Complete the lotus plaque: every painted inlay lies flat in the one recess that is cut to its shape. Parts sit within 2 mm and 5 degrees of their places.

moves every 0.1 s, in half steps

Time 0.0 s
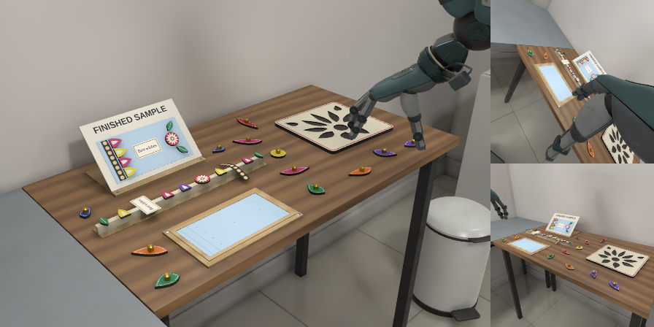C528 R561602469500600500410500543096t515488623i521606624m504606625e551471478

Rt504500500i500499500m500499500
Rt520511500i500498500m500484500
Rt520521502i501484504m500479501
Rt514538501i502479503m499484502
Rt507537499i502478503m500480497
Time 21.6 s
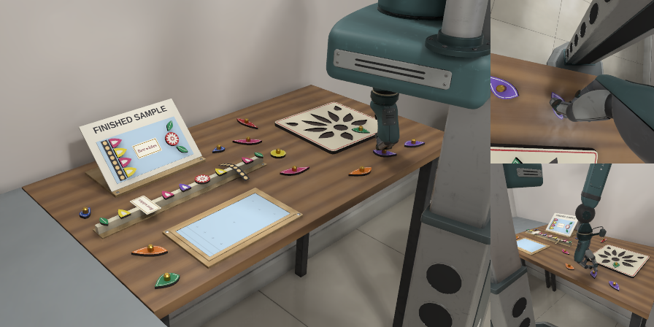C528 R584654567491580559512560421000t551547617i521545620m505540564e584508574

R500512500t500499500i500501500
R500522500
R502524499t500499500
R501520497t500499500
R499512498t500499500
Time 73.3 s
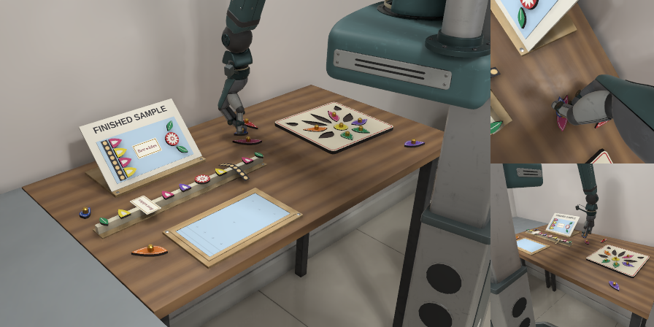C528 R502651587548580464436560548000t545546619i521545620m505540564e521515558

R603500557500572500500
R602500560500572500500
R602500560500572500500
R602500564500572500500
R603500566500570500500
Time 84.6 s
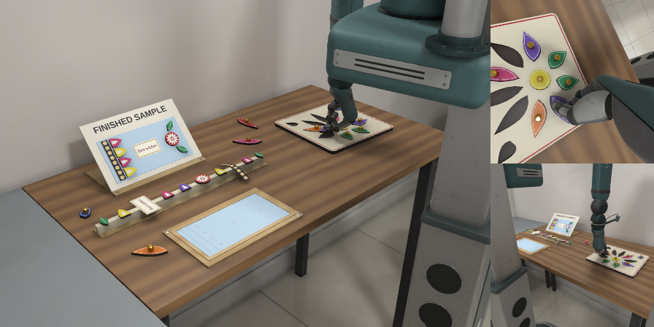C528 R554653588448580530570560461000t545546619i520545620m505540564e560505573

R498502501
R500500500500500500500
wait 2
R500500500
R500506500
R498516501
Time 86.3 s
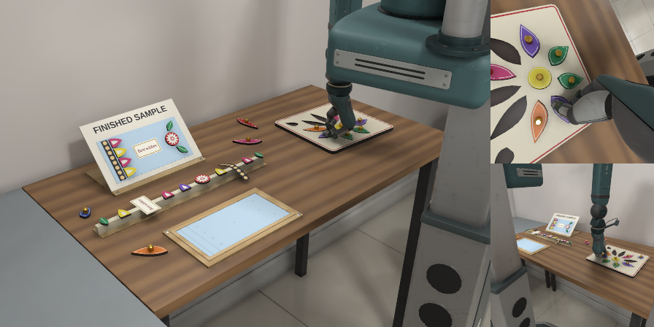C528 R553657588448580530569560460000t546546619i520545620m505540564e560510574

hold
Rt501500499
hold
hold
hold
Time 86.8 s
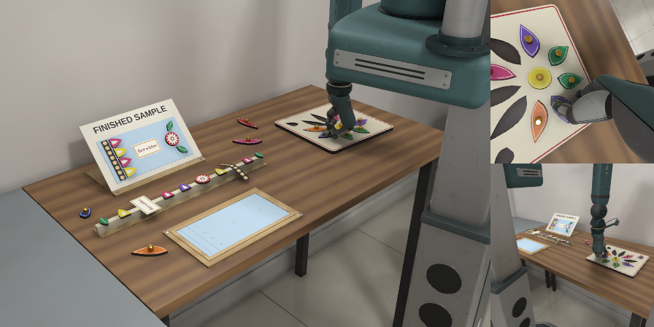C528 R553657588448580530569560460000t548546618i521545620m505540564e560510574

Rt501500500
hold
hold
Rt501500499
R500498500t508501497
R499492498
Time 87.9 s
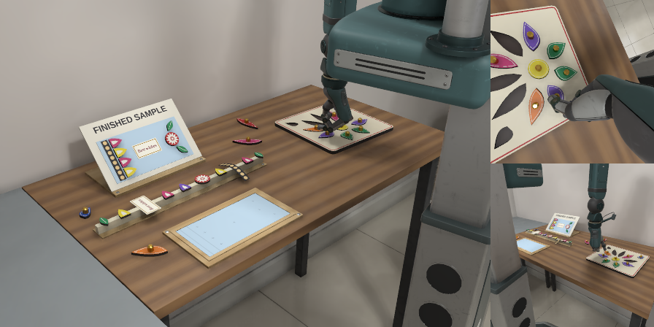C528 R547651584446580526572560465000t556547615i521545620m505540564e554503571

R388486432500464500500
R376496422500458500500
R374500419500456500500
R373500417500456500500
R373500416500456500500
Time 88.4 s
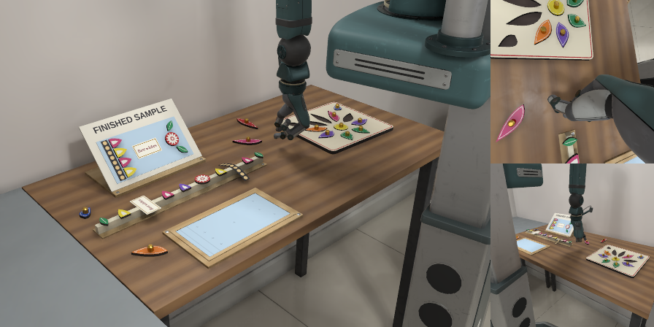C528 R516649564440580506579560492000t556547615i521545620m505540564e526501558

R373500416500456500500
R375500416500458500500
R376500418500460500500
R376502418500464500500
R376502418500466500500
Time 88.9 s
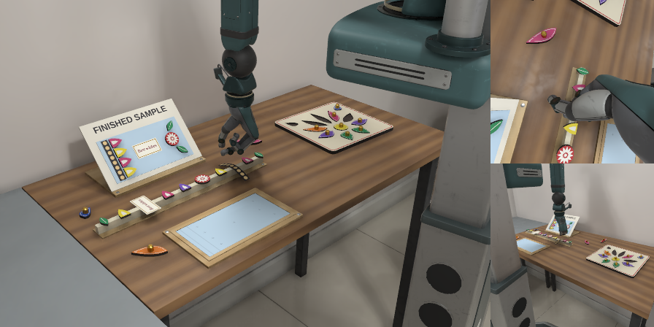C528 R484649541442580484577560521000t556547615i521545620m505540564e503502534

R379500419500468500500
R380498421501470502500
R378500422501474502500
R378500422500476500500
R378500422500478500500
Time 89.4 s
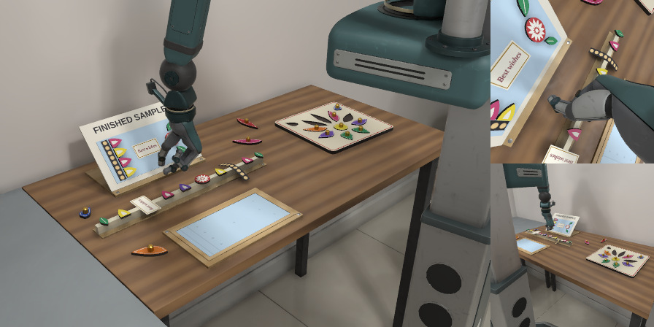C528 R452649520448580470570560540000t556547615i521545620m505540564e493507513

R381500422501480502500
R384500423501484502500
R392504430501486502500
R407514440500488500500
R433522457500492500500
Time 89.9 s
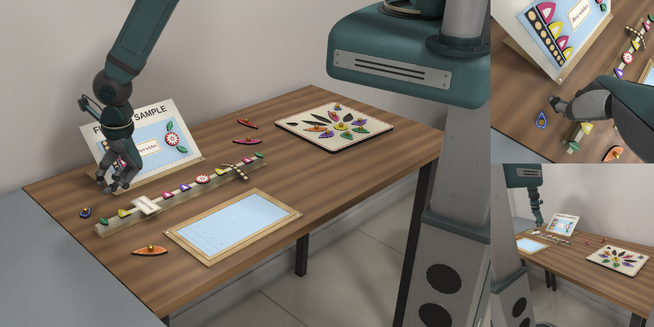C528 R424650501453580463563560549000t556547615i521545620m505540564e488523498

R461526476
R483520491
R495510498
hold
hold
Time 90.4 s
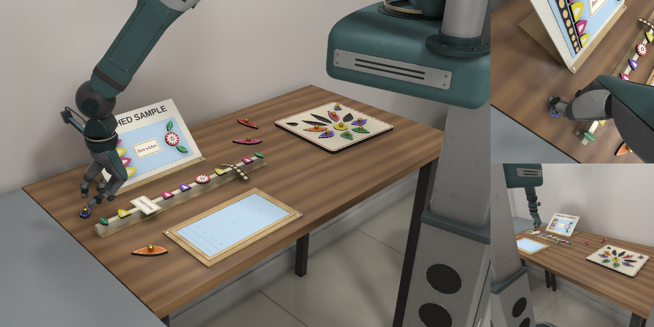C528 R418654497454580462562560550000t556547615i521545620m505540564e488531496

hold
Rt494500503
R500500500
hold
hold
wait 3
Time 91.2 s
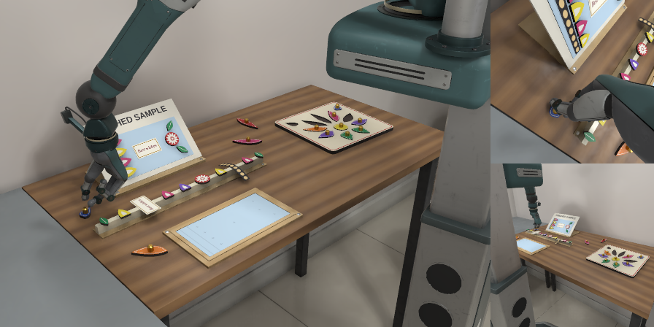C528 R418654497454580462562560550000t550547618i521545620m505540564e488531496

hold
hold
R496504497t500499500
R492510493
R491514491t500499500
R492514493t500499500
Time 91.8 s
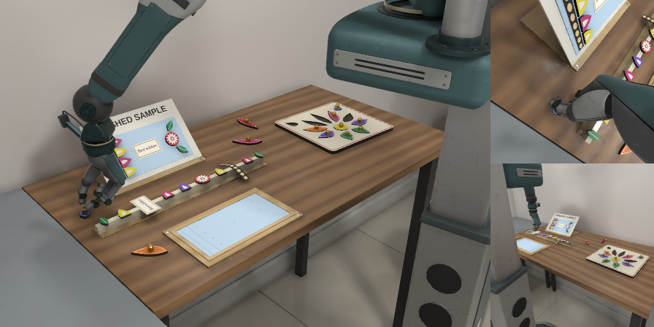C528 R417656496454580462562560550000t550546618i521545620m505540564e489534496

R495516496t500499500
R499518498t500499500
R500512500t500499500
hold
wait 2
Rt497501501
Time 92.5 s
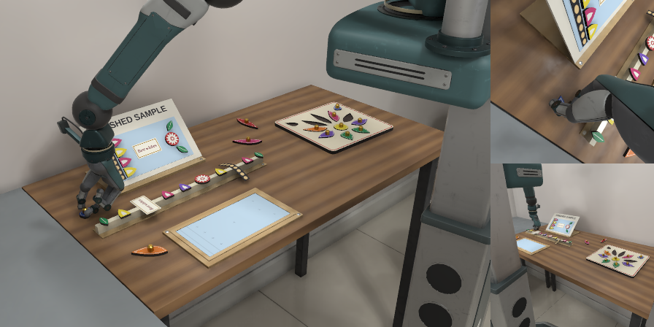C528 R416659496454580462562560550000t550545618i521545620m505540564e489539495

hold
Rt497500501
Rt497499501
hold
Rt497499501
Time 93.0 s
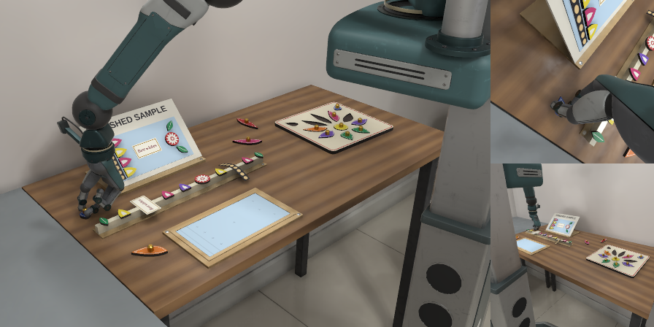C528 R416659496454580462562560550000t546544619i521545620m505540564e489539495

Rt497500501
Rt497502500
Rt497503500
hold
Rt498501500
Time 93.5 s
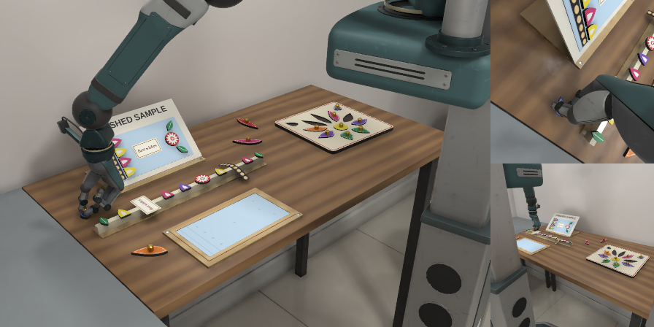C528 R416659496454580462562560550000t545545620i520545620m505540564e489539495

hold
R501498502
R505480504500498500500
R511458512500494500500
R529438532500486500500
R552432551500478500500
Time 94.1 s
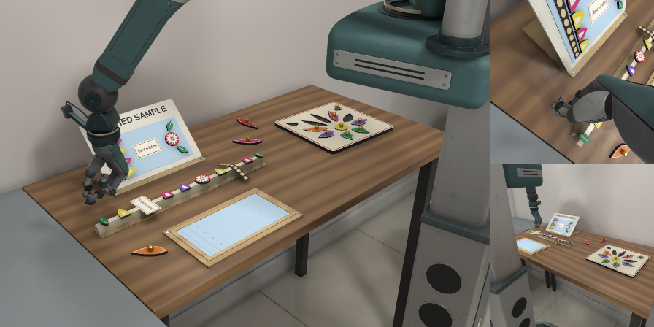C528 R421650500456580459558560554000t545545620i520545620m505540564e488528497

R574446571500468500500
R589468585500464500500
R596488593499462498500
R597498595499462498500
R597500595499464498500
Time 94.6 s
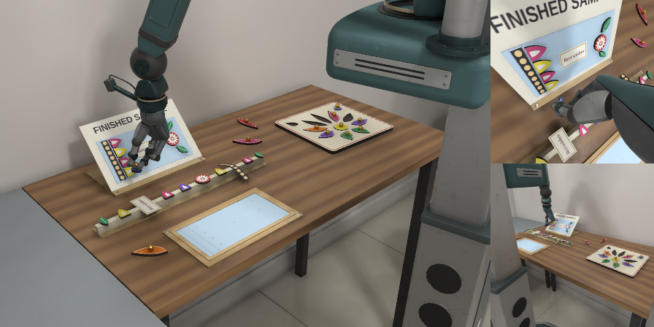C528 R445644522471580447538560570000t545545619i520545620m505540564e493508513

R597500595500464500500
R598500597500466500500
R598500597500468500500
R598500597500468500500
R598500597500468500500
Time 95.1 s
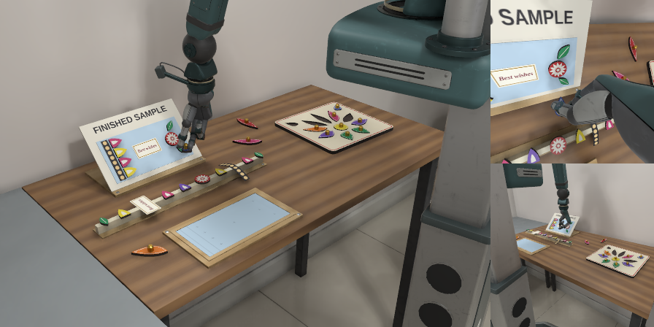C528 R471644547488580441516560578000t545545619i520545620m505540564e503503534

R598500597500470500500
R598500597500470500500
R597500599500470500500
R598500601500470500500
R600500600500470500500
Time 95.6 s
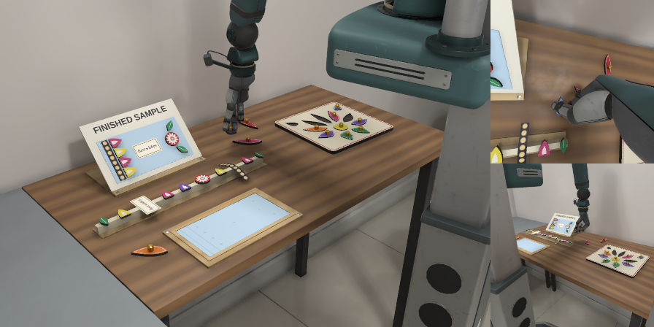C528 R497644573504580440495560580000t545545619i520545620m505540564e520503553

R600500597500468500500
R599500598500468500500
R600500600500468500500
R600500600500466500500
R596504598500466500500
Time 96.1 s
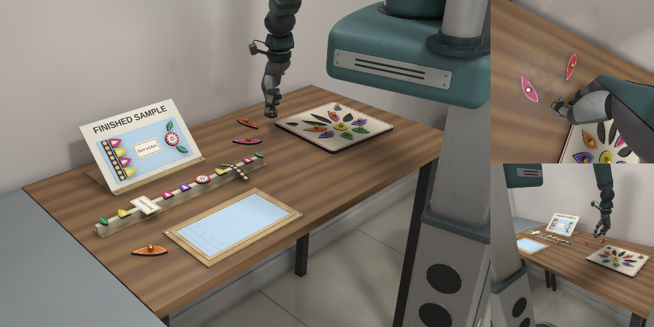C528 R524644599521580443472560575000t545545619i520545620m505540564e539507567

R586518585500468500500
R569532569500474500500
R543542545500482500500
R522540522503490501500
R508526507
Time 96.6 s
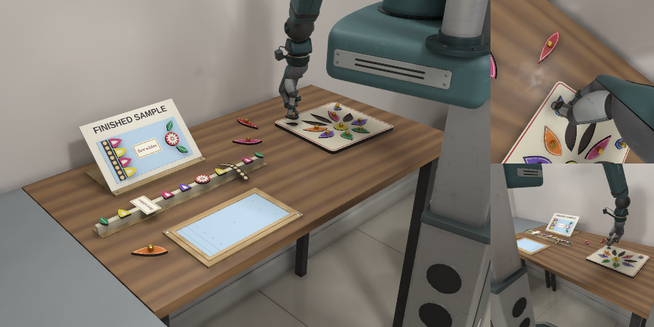C528 R537652612530580448460560569000t545545619i520545620m505540564e550520573

hold
R500500500500500500500
hold
hold
R498510501500508500500
R500520500500516500500
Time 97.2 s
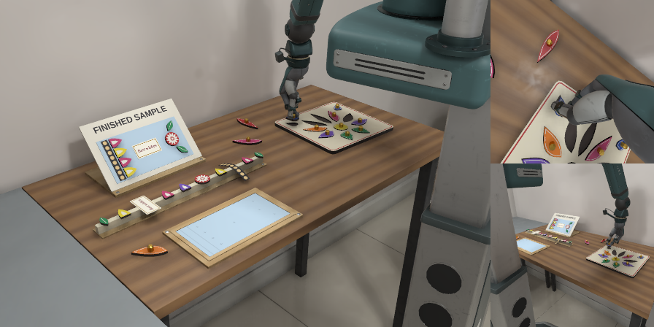C528 R537653612529580447461560570000t545545619i520545620m505540564e550521573

R500522500500514500500
R500518500
R500510500
R502506499
hold
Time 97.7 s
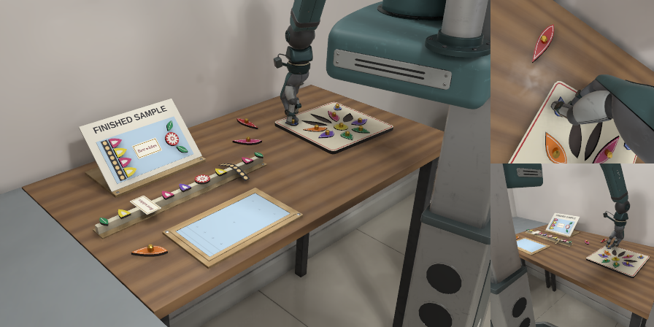C528 R537657612526580446466560572000t545545619i520545620m505540564e550525573

hold
hold
Rt501501500
hold
hold
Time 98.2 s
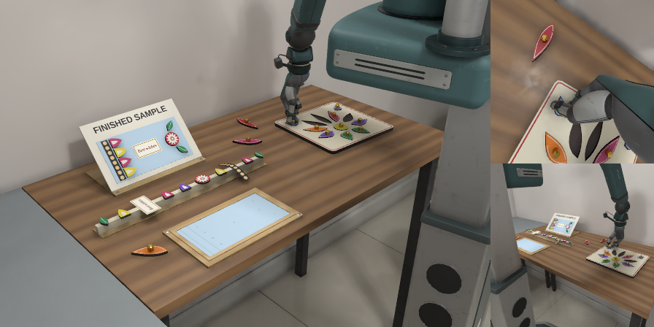C528 R537658612526580446466560572000t546545619i521545620m505540564e550525573

Rt501500499
hold
hold
Rt501501500
Rt501501500
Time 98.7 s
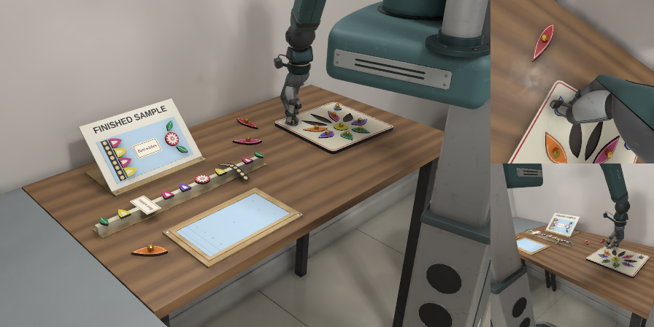C528 R537658612526580446466560572000t548545619i521545620m505540564e550525573

hold
Rt501500499
hold
hold
R500494500t507501498
R500488500
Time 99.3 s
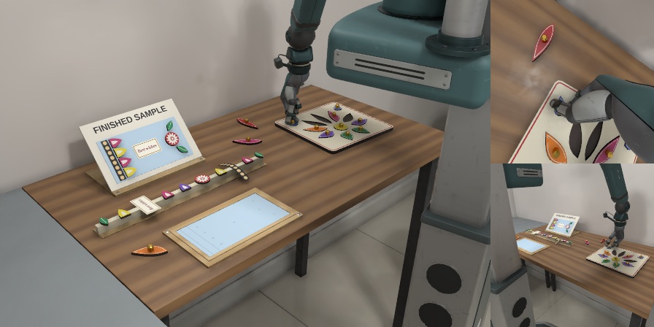C528 R537657612526580446466560572000t551546617i521545620m505540564e550525573

R501484502
R499484503t502500499
R494484501500502500500
R484486500500506500500
R460490502500518500500
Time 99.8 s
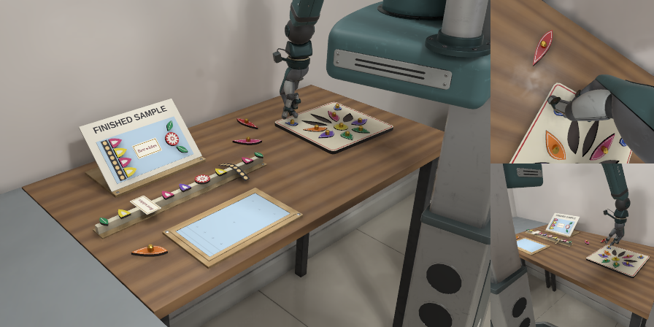C528 R536653612525580445467560573000t556546616i521545620m505540564e550521573

R434496505500530500500
R410500507500542500500
R396500510500548500500
R400502510500546500500
R418506509500538500500
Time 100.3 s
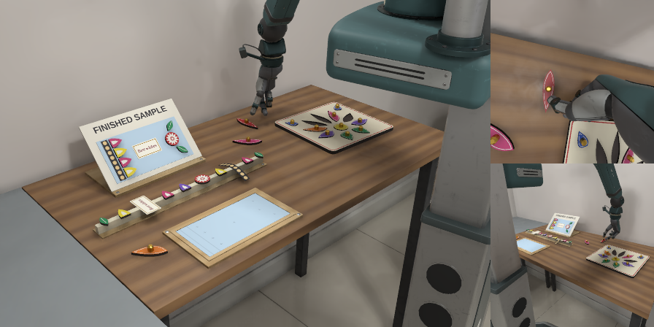C528 R513653614505580440494560580000t556546616i521545620m505540564e539527569

R448508506500524500500
R474506503500512500500
R491502500
R497502499
hold
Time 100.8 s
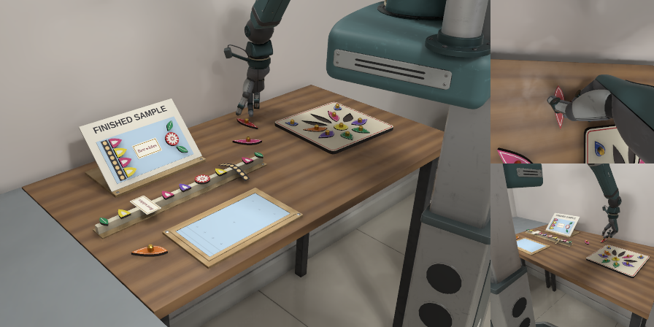C528 R505654615498580440503560580000t556546616i521545620m505540564e536531568

R500500500
Rt494501502
hold
R500500500500502500500t496501501
hold
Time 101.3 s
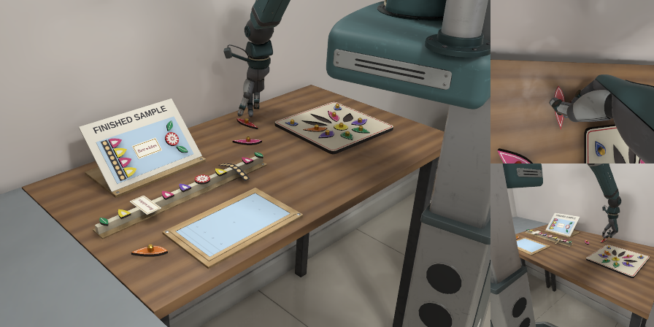C528 R505654615497580440504560580000t551547617i521545620m505540564e536531568

hold
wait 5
R502510499t500499500
R503520501
R503524501t500499500
R500522500t500499500
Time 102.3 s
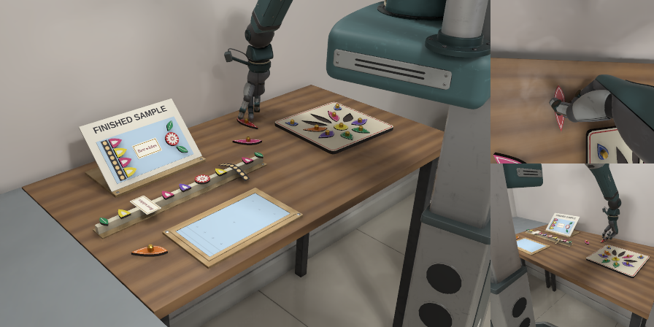C528 R505657615497580440504561580000t551546617i521545620m505540564e536535568

R500514500t500499500
Rt500499500
hold
hold
Rt497500501
hold
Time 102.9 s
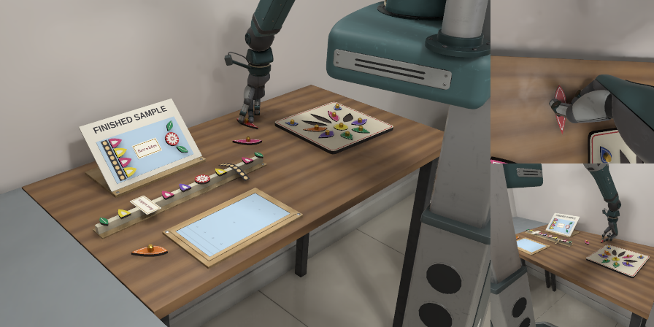C528 R505659615497580440504560580000t549545618i520545619m505540564e537537567

hold
Rt497500501
hold
Rt497500501
hold
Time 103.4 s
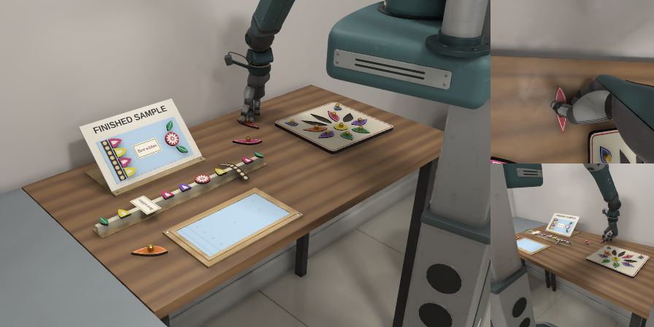C528 R505659615497580440504560580000t546545619i520545619m505540564e537537567

Rt497502500
hold
Rt497503500
Rt498502500
hold
R500498500500498500500
R502484499500494500500
R507468496500488500500
R521460493500468500500
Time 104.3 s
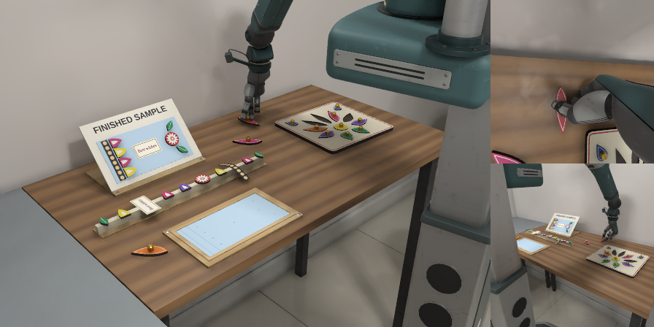C528 R506656615500580440500560580000t545546619i521545620m505540564e536533568

R536462487500446500500
R549476486500422500500
R560490485500408500500
R566498486499402498500
R566500491499400498500
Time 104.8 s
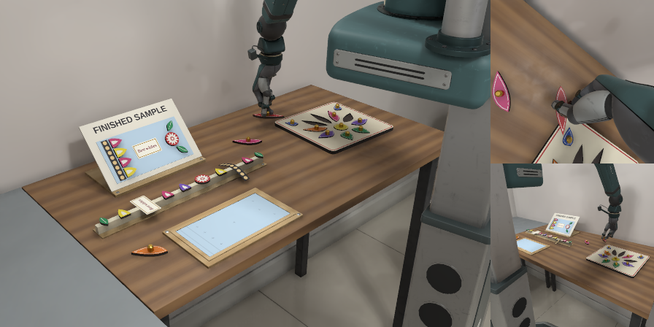C528 R521651612538580453450560563000t545546619i521545620m505540564e540522570

R563500494499398498500
R562500500500398500500
R559500504500398500500
R558500506500400500500
R553500509500400500500
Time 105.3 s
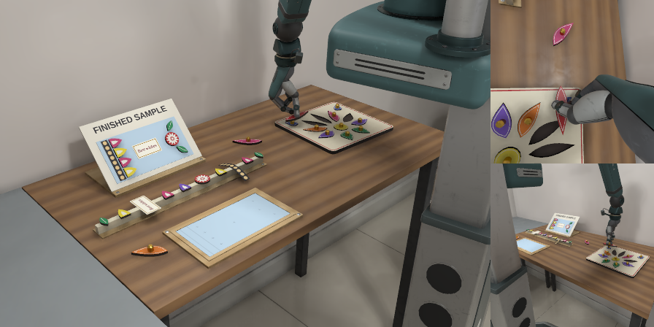C528 R537651614560580501420560499000t545546619i521545620m505540564e545517571

R549500509499400498500
R544500510499400498500
R541498512500400500500
R535500510500400500500
R530500508500404500500
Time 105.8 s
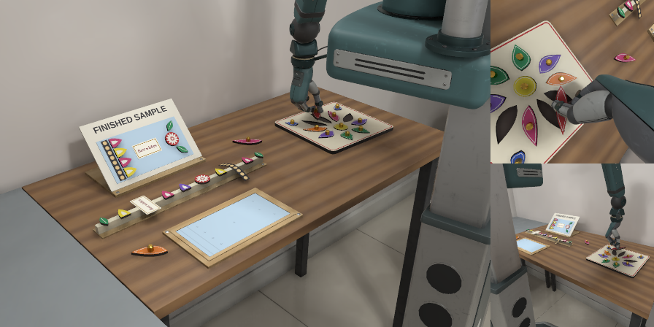C528 R548651618537580548451560437000t545546619i521545620m505540564e551514573

R524504507500416500500
R519506505500430500500
R511510503500454500500
R505508502500478500500
R500506500500492500500
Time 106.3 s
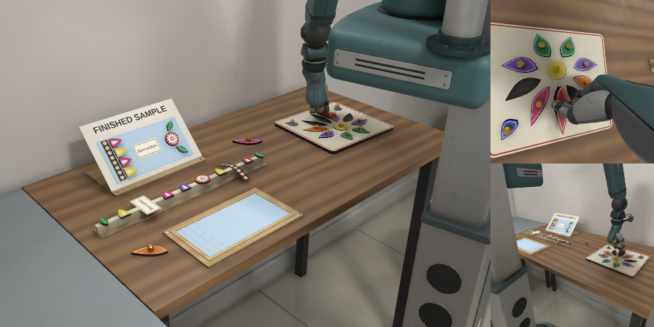C528 R551653620508580560489560421000t545546619i521545620m505540564e555514574

hold
hold
hold
R500510500500498500500
R500520500
R500522500500498500500
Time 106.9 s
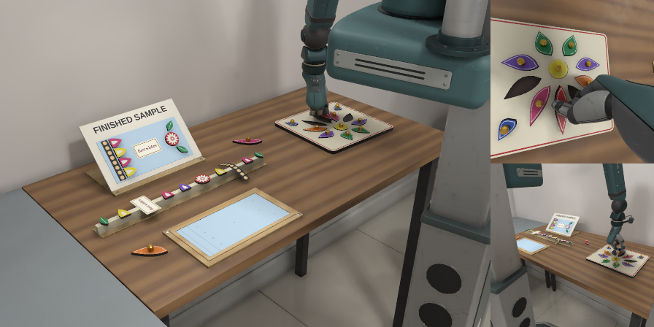C528 R551655620507580560491560421000t545546619i521545620m505540564e555516574

R500518500
R499512498
hold
hold
hold
Rt501501500
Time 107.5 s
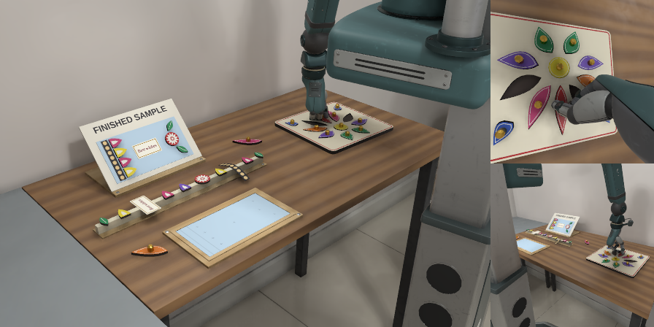C528 R551657619507580560491561421000t545546619i521545620m505540564e555519574

hold
Rt501501499
hold
Rt501501499
Rt501500500
Rt501501500
hold
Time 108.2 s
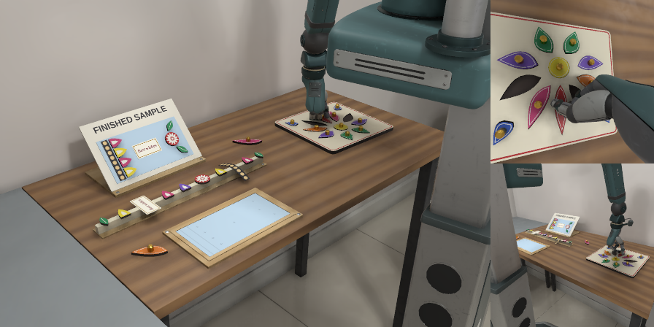C528 R551657619507580560491561421000t548547618i521545620m505540564e555518574

Rt501501499
hold
hold
Rt501500500
Rt507500498
R498494501
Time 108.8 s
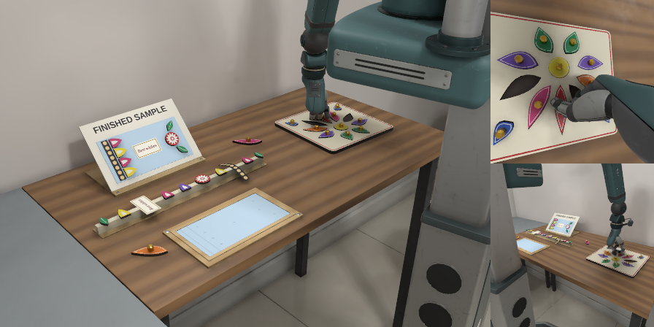C528 R551657619507580560491561421000t551548617i521545620m505540564e555518574

R497488499
R494484497
R485486490500498500500
R463486475500492500500
R440486458500486500500
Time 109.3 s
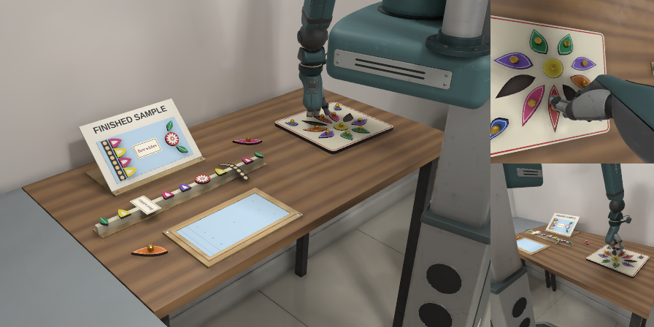C528 R547654617505580560493561421000t556548615i521545620m505540564e552515573

R414490440500482500500
R396496430500478500500
R391500424500474500500
R388500423500474500500
R388500423499474498500
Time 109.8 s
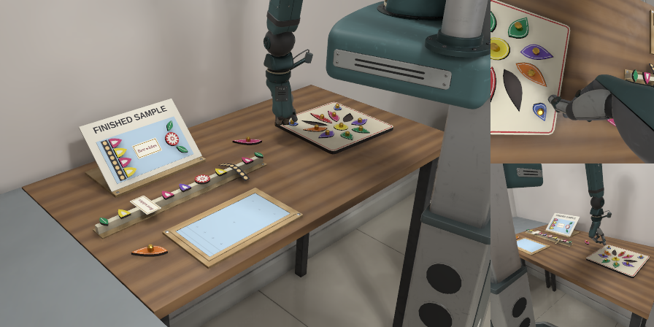C528 R521653599493579560509561421000t556548615i521545620m505540564e532510565

R392500425499474498500
R406502434500476500500
R424506446500480500500
R452508467500488500500
R475506484500494500500
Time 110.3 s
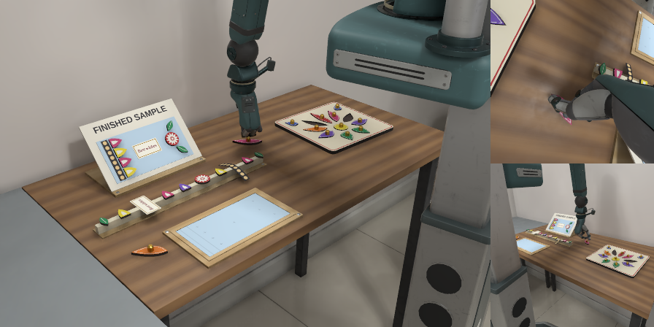C528 R498654584483580558523560424000t556548615i521545620m505540564e517511553

hold
hold
R500500500
hold
Rt495499502
hold
